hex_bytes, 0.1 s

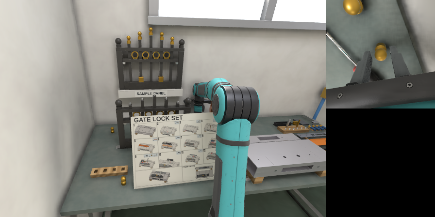R 243 580 1004, 0 100 0, 12 0 99, 34. Base. Camera 615, 1 44 90, 100 -3 0

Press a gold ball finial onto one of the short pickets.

7FF801825800800800B10800800800
